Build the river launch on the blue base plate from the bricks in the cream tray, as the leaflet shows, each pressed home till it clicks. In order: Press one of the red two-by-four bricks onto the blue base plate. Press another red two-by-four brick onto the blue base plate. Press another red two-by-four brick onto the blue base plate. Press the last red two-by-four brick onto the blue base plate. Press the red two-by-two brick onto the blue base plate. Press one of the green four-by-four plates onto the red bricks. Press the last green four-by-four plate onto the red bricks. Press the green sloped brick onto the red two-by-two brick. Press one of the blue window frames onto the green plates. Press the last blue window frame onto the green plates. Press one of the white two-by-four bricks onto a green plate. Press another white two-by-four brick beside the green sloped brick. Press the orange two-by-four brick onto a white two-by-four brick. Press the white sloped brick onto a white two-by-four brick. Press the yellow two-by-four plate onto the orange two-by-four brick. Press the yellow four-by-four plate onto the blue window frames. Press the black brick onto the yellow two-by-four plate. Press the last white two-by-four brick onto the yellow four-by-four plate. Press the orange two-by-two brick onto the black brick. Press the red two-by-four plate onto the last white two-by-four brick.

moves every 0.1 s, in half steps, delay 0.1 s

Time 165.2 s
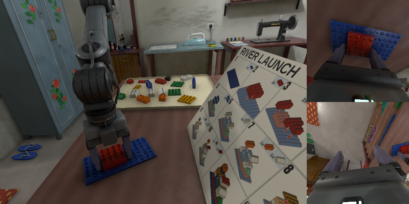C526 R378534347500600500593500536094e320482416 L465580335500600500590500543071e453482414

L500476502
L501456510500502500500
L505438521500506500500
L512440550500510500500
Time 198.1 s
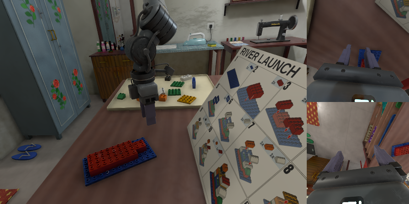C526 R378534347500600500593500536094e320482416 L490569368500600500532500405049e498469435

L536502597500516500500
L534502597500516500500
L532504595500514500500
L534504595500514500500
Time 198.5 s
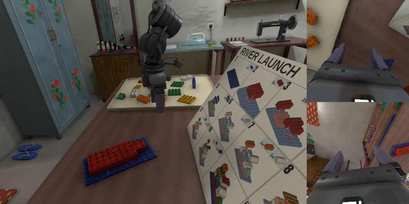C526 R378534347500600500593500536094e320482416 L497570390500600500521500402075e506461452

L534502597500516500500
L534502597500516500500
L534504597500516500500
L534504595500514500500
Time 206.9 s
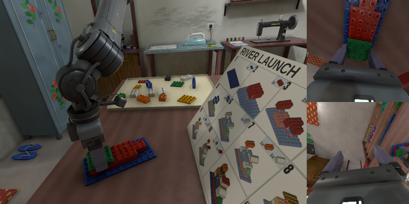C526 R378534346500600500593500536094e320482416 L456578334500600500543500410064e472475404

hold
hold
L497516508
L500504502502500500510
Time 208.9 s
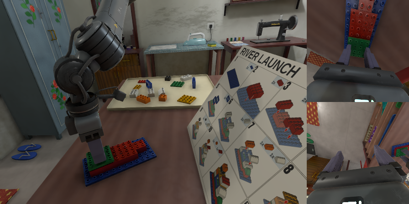C526 R378534347500600500593500536094e320482416 L456573334500600500543500410038e474475406

hold
L500506502
L498510504
L495516505
L495524507
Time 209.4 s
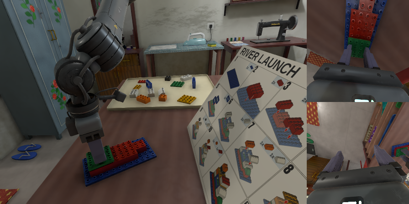C526 R378534347500600500593500536094e320482416 L456574335500600500543500410038e474475406

L493532511
L492540513
L492540513
L496502501500500500500
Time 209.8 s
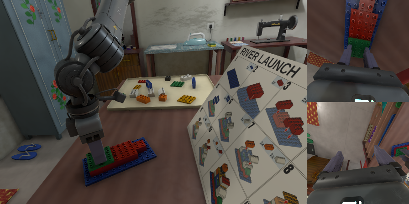C526 R378534346500600500593500536094e320482416 L456575335500600500543500410038e473475406

hold
hold
hold
hold
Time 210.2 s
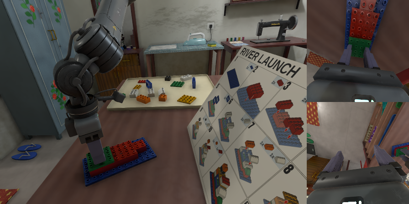C526 R378534347500600500593500536094e320482416 L456575335500600500543500410038e473476406

L500498500
R500502500 L500494502
L503488506
L510484515500498500500
L519484539500494500500
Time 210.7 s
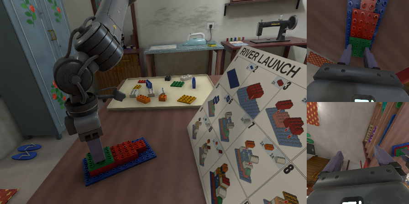C526 R378534347500600500593500536094e320482416 L456573335500600500543500410038e474476407

L530488562500490500500
L542492582500488500500
L545496592500486500537
L546500597500486500500
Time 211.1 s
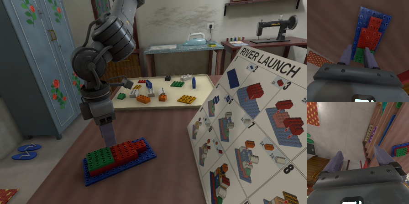C526 R378534347500600500593500536094e320482416 L462570348501600500549500413038e480478421

L548502599502486500500
L548502597502486502500
L548502597500486500500
L548502597500486500500
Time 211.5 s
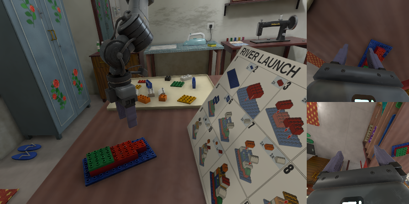C526 R378534347500600500593500536094e320482416 L473570369500600500558500419065e488476442

L548502597500486500500
L548502597500486500500
L548502597500486500500
L548502597500484500500
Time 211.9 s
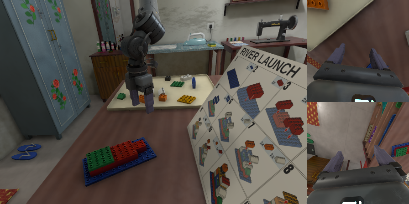C526 R378534347500600500593500536094e320482416 L484571391500600500567500425075e495468460

L548500597500484500500
L548502597500486500500
L548502595500486500500
L548500597500486500500
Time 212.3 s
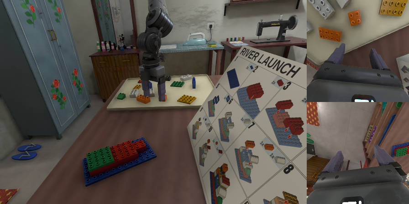C526 R378534347500600500593500536094e320482416 L495571412500600500575500434075e501456475

L548500599500486500500
L548502597500486500500e509450539
L548502597500486500500
L548502597500486500500
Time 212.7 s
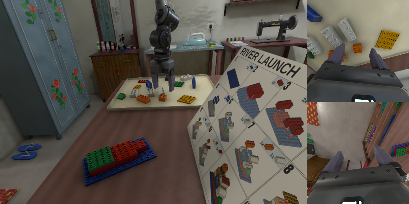C526 R378534347500600500593500536094e320482416 L505571434500600500582500442075e505444484

L550500597500486500500
L548502597500486500500
L546504595500486500500
L542506584500488500500
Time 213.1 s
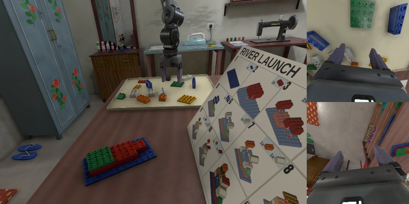C526 R378534347500600500593500536094e320482416 L518571458500600500588500453075e506434490

L535508569500490498500
L522510549500492498500
L511512528
L505510511502498500500
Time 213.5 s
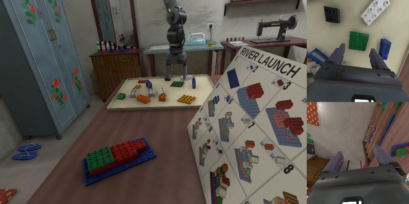C526 R378534347500600500593500536094e320482416 L524573471500600500591500458075e505433492

L502506502
L500502498500500500500
L500500500
hold
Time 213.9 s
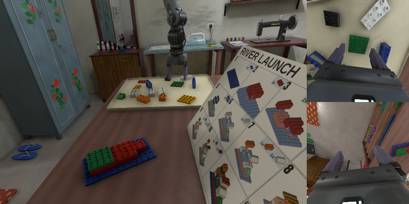C526 R378534347500600500593500536094e320482416 L525574472500600500591500459075e504435492

hold
L500514500
L500530500
L500536498
L500532500
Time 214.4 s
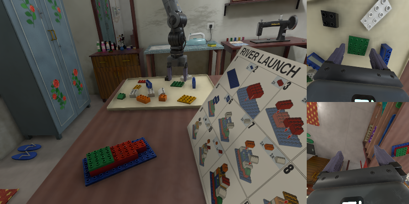C526 R378534347500600500593500536094e320482416 L525578472500600500591500459075e503438491

L500520502
L500510502
hold
hold
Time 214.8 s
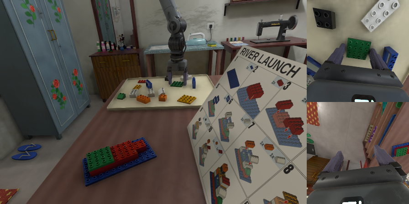C526 R378534347500600500593500536094e320482416 L525582472500600500591500459075e501443489

L500500500500500500477
hold
hold
hold
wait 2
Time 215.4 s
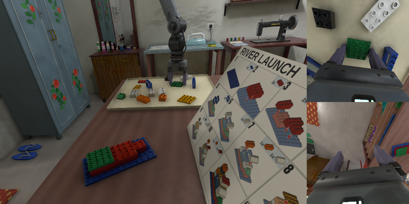C526 R378534347500600500593500536094e320482416 L525583472500600500591500459063e501443489

hold
hold
L500490500
L498478498
L496468487500502500500
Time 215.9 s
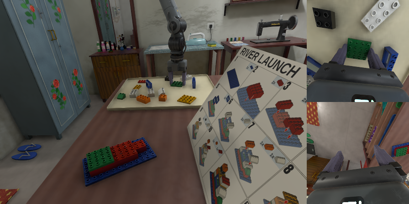C526 R378534347500600500593500536094e320482416 L525582472500600500591500459063e501442489

L490462468500504500500
L477468441500508500500
L466478419500512500500
L462488406500514502500
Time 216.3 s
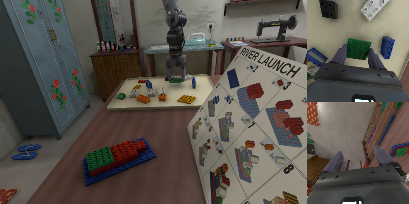C526 R378534347500600500593500536094e320482416 L522574465501600501590500456063e505436490

L460494402500516502500
L460496402500516500500
L460498404500514500500
L460498402500514500500
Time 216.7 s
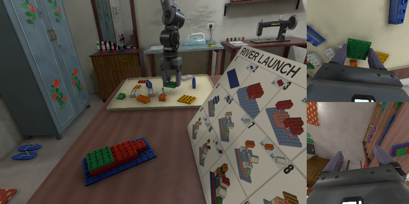C526 R378534347500600500593500536094e320482416 L513572444500600501584500446063e506440486

L460498402500516500500
L460498402500516500500
L460498402498514502500
L460498402500514502500
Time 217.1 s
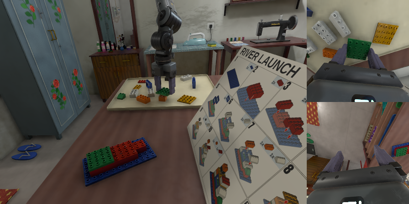C526 R378534347500600500593500536094e320482416 L503572420500600500576500436063e504453476

L460498404500514500500
L460498402500516500500
L462498404500516500500
L462496402500514500500
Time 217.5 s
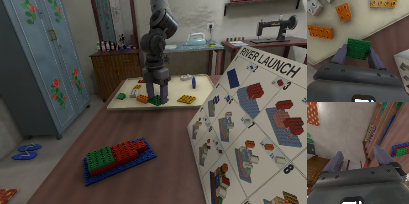C526 R378534347500600500593500536094e320482416 L495572401500600500569500428063e501461466

L460496402500514500500
L460498402500516500500
L460498404500516500500
L460498404500514500500
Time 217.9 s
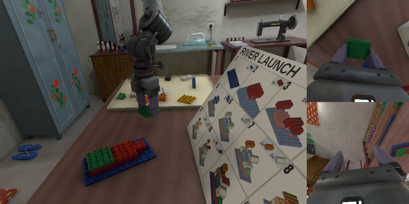C526 R378534347500600500593500536094e320482416 L487571380500600500561500420063e496470450

L460498402500514500500
L460498402500514500500
L462498404500514500500
L466502417498514500500
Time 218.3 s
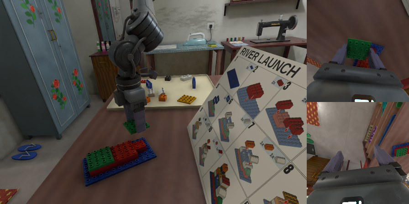C526 R378534347500600500593500536094e320482416 L478571358500600501551501414063e489475430

L472504432498512500500
L482508455500508500500
L491510475
L497510490
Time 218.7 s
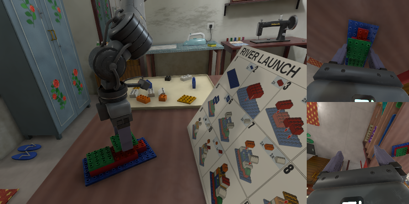C526 R378534346500600500593500536094e320482416 L471572342500600500543500410063e483474414

L498508498
L500506500
hold
L500500500
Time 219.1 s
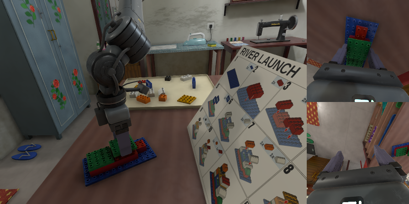C526 R378534347500600500593500536094e320482416 L471573342500600500543500410063e482474413

hold
hold
L500506500
L500510500
L498510500
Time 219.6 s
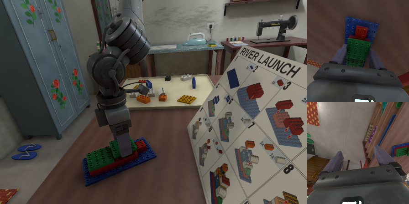C526 R378534347500600500593500536094e320482416 L471574342500600500543500410063e482474413

L498508500
L498506498
L498504498
L500504500
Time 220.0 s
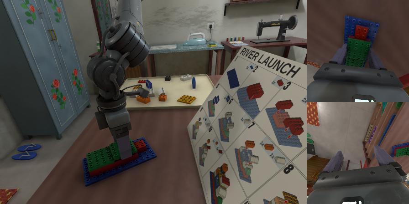C526 R378534347500600500593500536094e320482416 L471576341500600500544500410063e482474412

L500506502
L498514504
L495522507
L495530511
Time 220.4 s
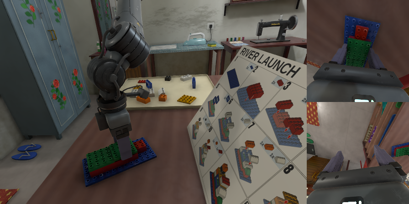C526 R378534347500600500593500536094e320481416 L471576341500600500544501410063e481474411

L494536513
L494534513
hold
hold
L492536515
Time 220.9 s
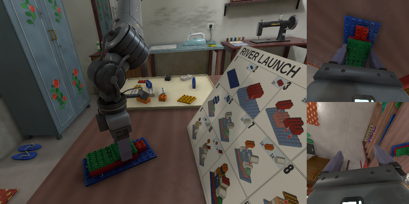C526 R378534346500600500593500536094e320481416 L471577341500600500544500410063e481474411

L492540517
L492542517
hold
hold
R496500501 L494502501500500500500
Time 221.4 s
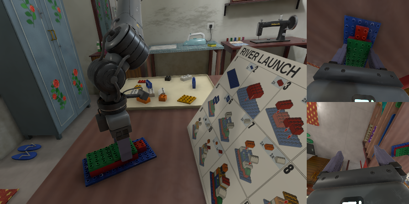C526 R379534346500600500593500536094e320481416 L471577341500600500544500410063e481474411

hold
hold
hold
hold
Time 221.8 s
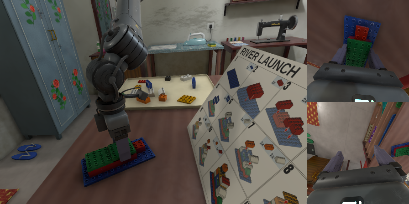C526 R378534347500600500593500536094e320482416 L470577341500600500544500410063e481475412

hold
L502502502500500500510
L502502502500500500508
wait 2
L500498500
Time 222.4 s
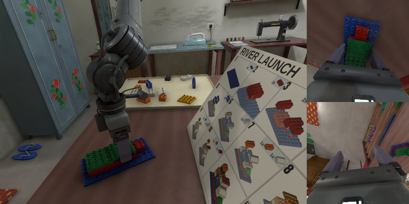C526 R378534347500600500593500536094e320482416 L470578342500600500544500410073e481474412

L498488500
L500480500
L502480500
L500486500
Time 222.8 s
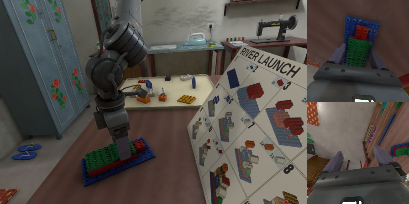C526 R378534347500600500593500536094e320482416 L470575342500600500544500410071e482475413

hold
L500498500
L502500500500500500468
hold
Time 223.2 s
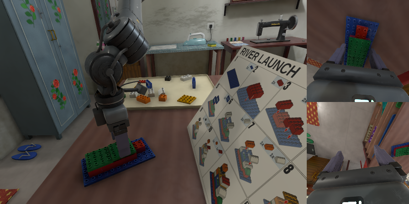C526 R378534347500600500593500536094e320482416 L470573342500600500544500410071e482475413

hold
hold
hold
hold
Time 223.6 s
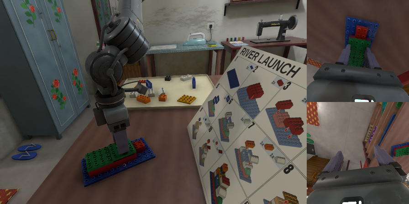C526 R378534347500600500593500536094e320482416 L470573342500600500544500410038e482474413

hold
L500504500
L498510500
L496518503
L495526507
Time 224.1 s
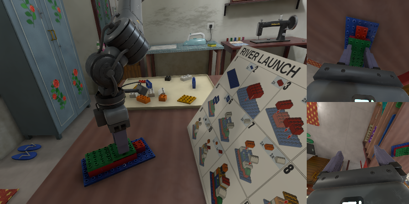C526 R378534347500600500593500536094e320482416 L470574342500600500544500410039e482474413

L493532511
L492538513
hold
L492534513
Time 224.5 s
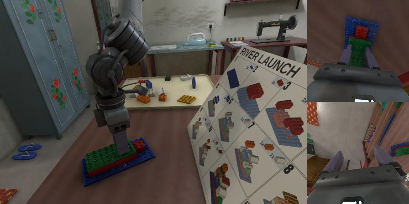C526 R379534346500600500593500536094e320481415 L470575342500600499543499410039e482474413

hold
hold
L497514508
L499498504
L499488510500498500500
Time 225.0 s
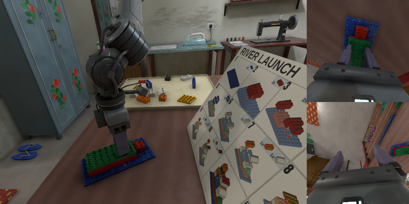C526 R378534346500600500593500536094e320482415 L470575341500600500544500410039e482475413

L500482516500496500500
L495484540500492500500
L486488565500488500500
L483494587500484500500
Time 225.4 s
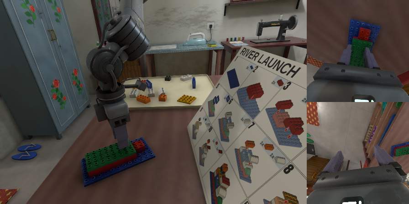C526 R378534346500600500593500536094e320482416 L469572346500600500546500411039e483476419

L481496598500480500505
L481500602500480500500
L479502604500480500500
L481502604500478500500
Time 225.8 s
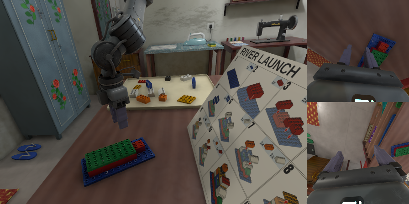C526 R378534347500600500593500536094e320482416 L465570367500600500558499419043e486477439

L481502604500478502500
L481502602500480502500
L479502602500480500500
L479502604500480500500
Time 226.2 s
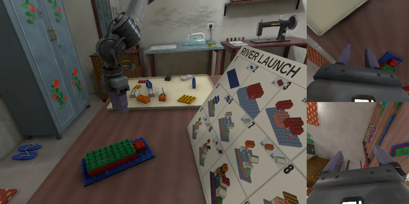C526 R378534347500600500593500536094e320482416 L461571390500600499571500429044e489472460

L478504606500480500500
L481502604500480500500
L481502604500480500500
L481504604500480500500
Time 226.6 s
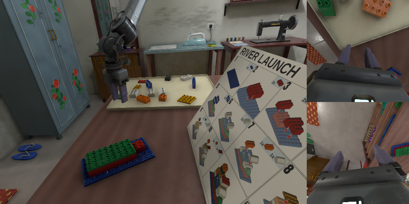C526 R378534347500600500593500536094e320482416 L457571413500600499581500441044e493463475

L481504600500480500500
L483506589500482500500
L487508573500486500500
L490510549500490500500
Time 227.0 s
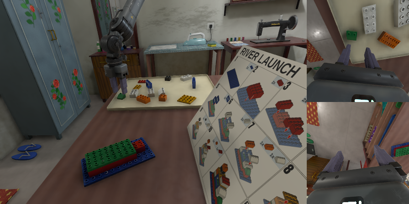C526 R378534347500600500593500536094e320482416 L453572435500600500589500454044e495454485

L494512528500494500500
L499510510
L500506502
hold
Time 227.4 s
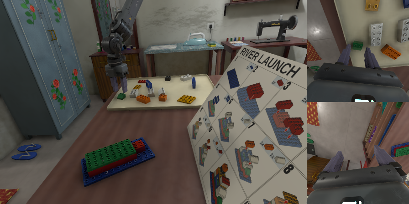C526 R378534347500600500593500536094e320482416 L451574442500600499591500459044e494453487

hold
L500500500
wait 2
L498510500
L498518498
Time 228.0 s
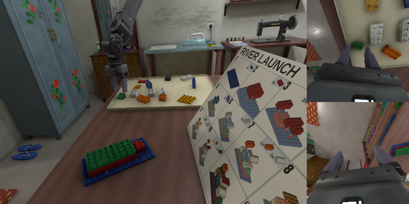C526 R378534347500600500593500536094e320482416 L451575442500600500591500459044e494453487

L498522498
L500520500
L500514500
L498508500
